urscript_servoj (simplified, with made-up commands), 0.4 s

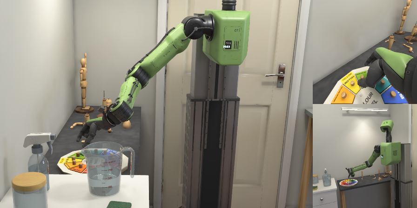R joints -1 48 73 -95 161, 307 -667 80, 22 -57 -79, -92 -39 2, 34, tips 15 13 124, 15 80 125, 6 44 72, -10 40 65. Torso joints 788. Base. Camera 1818 -579 651, -96 14 -26, 14 99 2
servoj([-0.0225, 0.8362, 1.2760, -1.6496, 2.8103])
rq_move(165)
set_thumb([0.015, 0.013, 0.124])
set_index([0.015, 0.080, 0.125])
set_middle([0.006, 0.044, 0.072])
set_ring([-0.010, 0.040, 0.065])
set_torso([0.788])
set_base([0.000, 0.000, 0.0000])

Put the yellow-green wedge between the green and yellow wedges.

servoj([-0.1610, 0.8804, 1.5581, -1.7842, 2.8381])
set_index([0.014, 0.080, 0.125])
set_middle([0.006, 0.044, 0.074])
set_ring([-0.010, 0.040, 0.066])
set_base([0.000, 0.000, 0.0001])
